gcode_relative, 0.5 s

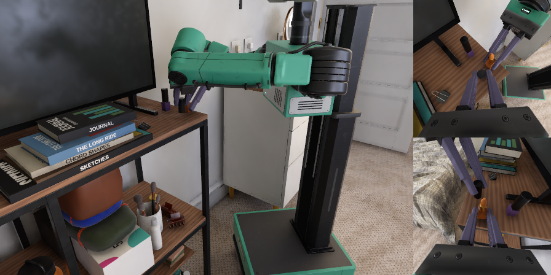R 431 85 929, 51 62 -60, 77 -64 0, 20. L 451 133 961, 10 -65 -75, -99 -15 0, 20. Camera 459 937 1219, -9 -90 -43, -99 11 -2

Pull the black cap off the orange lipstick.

T1 G91 G1 X0.1 Y0.0 Z-4.7 A0.0 B0.0 C0.0 S11.9
T2 G91 G1 X0.3 Y0.2 Z-17.1 A-0.1 B0.1 C-0.1 S12.2
